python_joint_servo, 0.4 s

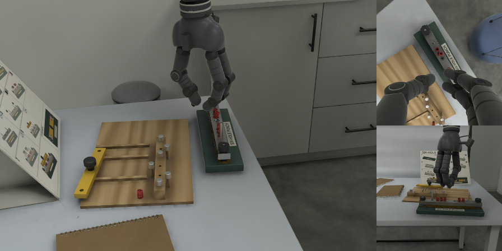R joints 116 15 -117 101 -67 24 10, 730 14 113, -6 -1 -100, -96 28 6, 15, tips 0 -20 177, 15 18 178, -15 17 178. Torso joints 451. Camera 505 907 553, 25 -84 -48, -96 -26 -3
arm.servo_j([2.017, 0.268, -2.047, 1.763, -1.166, 0.412, 0.171])
arm.gripper.move(0.015)
arm.move_thumb(0.000, -0.020, 0.177)
arm.move_index(0.015, 0.018, 0.178)
arm.move_middle(-0.015, 0.017, 0.178)
torso.move(0.451)

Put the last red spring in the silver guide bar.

arm.servo_j([1.945, 0.148, -1.976, 1.602, -1.201, 0.413, 0.463])
arm.move_middle(-0.015, 0.018, 0.178)
